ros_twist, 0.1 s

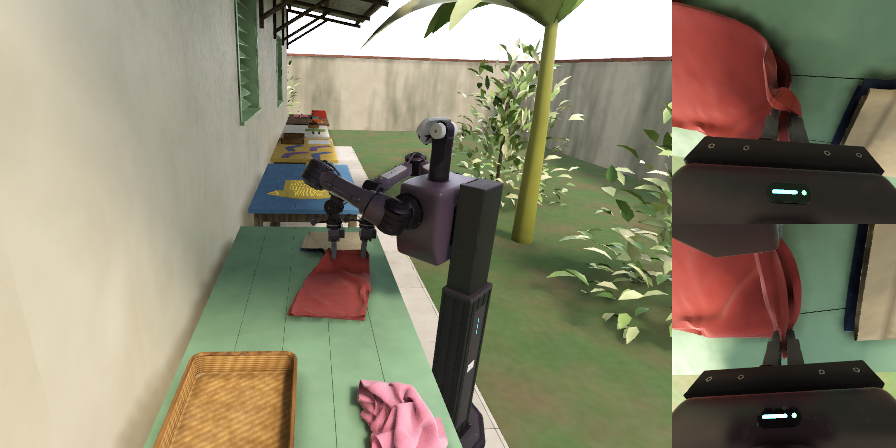R 370 8 880, -5 16 -99, 68 -72 -15, 7. L 452 101 878, -13 8 -99, 69 -71 -15, 13. Base. Camera -675 1277 1625, 65 -68 -35, -72 -70 3

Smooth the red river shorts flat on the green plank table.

right_twist: {linear: {x: -0.036, y: 0.042, z: 0.056}, angular: {x: -0.14, y: -0.11, z: -0.05}}
right_gripper: {position: 0.007}
left_twist: {linear: {x: -0.027, y: 0.029, z: 0.050}, angular: {x: -0.12, y: -0.13, z: -0.03}}
left_gripper: {position: 0.006}
cmd_vel: {linear: {x: 0.000, y: 0.000}, angular: {z: 0.00}}
